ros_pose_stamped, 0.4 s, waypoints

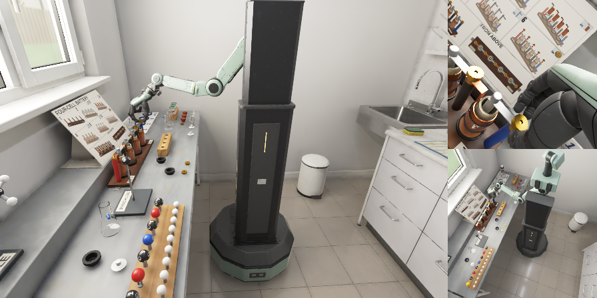R 163 694 162, -1 6 -100, -29 96 6, 29, tips 20 32 149, 30 80 150, 9 80 150, -13 49 79. Base. Camera -1231 273 627, 90 -6 -44, -6 -100 1
pose: {position: {x: 0.1625, y: 0.6935, z: 0.1625}, orientation: {x: 0.144, y: -0.989, z: -0.029, w: 0.000}}
gripper: {position: 0.0291}
thumb: {thumb_x: 0.0197, thumb_y: 0.0320, thumb_z: 0.1486}
index: {index_x: 0.0304, index_y: 0.0802, index_z: 0.1498}
middle: {middle_x: 0.0085, middle_y: 0.0802, middle_z: 0.1497}
ring: {ring_x: -0.0132, ring_y: 0.0485, ring_z: 0.0793}
base: {forward: 0.0000, left: 0.0000, turn_left: 0.000}

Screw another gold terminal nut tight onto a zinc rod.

pose: {position: {x: 0.1636, y: 0.6940, z: 0.1626}, orientation: {x: 0.142, y: -0.989, z: -0.029, w: 0.002}}
gripper: {position: 0.0240}
thumb: {thumb_x: 0.0197, thumb_y: 0.0356, thumb_z: 0.1486}
index: {index_x: 0.0305, index_y: 0.0764, index_z: 0.1500}
middle: {middle_x: 0.0085, middle_y: 0.0774, middle_z: 0.1496}
ring: {ring_x: -0.0132, ring_y: 0.0486, ring_z: 0.0788}
